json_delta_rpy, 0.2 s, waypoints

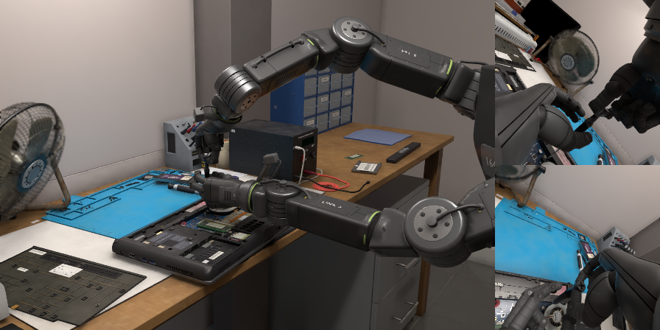R 663 -244 134, 4 -3 -100, 38 -92 4, 2, tips 13 28 89, 15 48 90, 5 38 53, -9 36 47, -18 35 43. L 662 -235 110, 23 -97 0, -97 -23 0, 23, tips 13 -22 105, 20 -57 106, 5 -57 105, -8 -34 55, -18 -33 50. Camera 730 846 450, -14 -95 -28, -99 14 0

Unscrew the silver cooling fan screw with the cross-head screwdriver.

{"right": {"position": {"x": -0.5, "y": 0.6, "z": -3.5}, "rotation": {"roll": 0.0, "pitch": 0.3, "yaw": -0.1}, "grip": 0.00, "thumb": {"thumb_x": 4.0, "thumb_y": 13.0, "thumb_z": -5.9}, "index": {"index_x": 3.0, "index_y": -13.0, "index_z": -7.5}, "middle": {"middle_x": 0.0, "middle_y": 0.0, "middle_z": -0.1}, "ring": {"ring_x": -0.3, "ring_y": -0.6, "ring_z": -0.4}, "little": {"little_x": 0.6, "little_y": -0.7, "little_z": 0.6}}, "left": {"position": {"x": 0.4, "y": -0.1, "z": -0.4}, "grip": 0.29, "thumb": {"thumb_x": -0.1, "thumb_y": -0.1, "thumb_z": 0.0}, "index": {"index_x": 0.0, "index_y": 0.8, "index_z": 0.0}, "middle": {"middle_x": 0.0, "middle_y": 0.7, "middle_z": 0.0}, "ring": {"ring_x": -0.1, "ring_y": -0.7, "ring_z": -0.4}, "little": {"little_x": 0.2, "little_y": 0.0, "little_z": 0.1}}}
